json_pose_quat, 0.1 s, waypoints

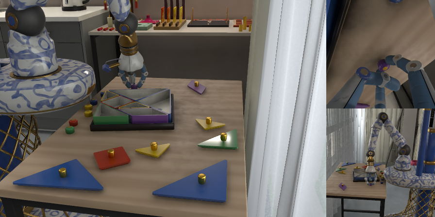R 336 160 22, -7 32 -94, -19 92 33, 27, tips 0 26 109, 17 10 147, -18 9 146. Base. Camera 679 -902 409, -20 90 -40, 98 20 -3
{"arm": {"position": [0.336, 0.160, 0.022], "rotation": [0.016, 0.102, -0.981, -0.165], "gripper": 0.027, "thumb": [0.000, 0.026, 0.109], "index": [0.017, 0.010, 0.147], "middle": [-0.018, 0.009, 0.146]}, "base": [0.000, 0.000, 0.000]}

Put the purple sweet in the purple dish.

{"arm": {"position": [0.337, 0.155, 0.036], "rotation": [0.020, 0.101, -0.981, -0.163], "gripper": 0.014, "index": [0.009, 0.009, 0.145], "middle": [-0.011, 0.008, 0.144]}}
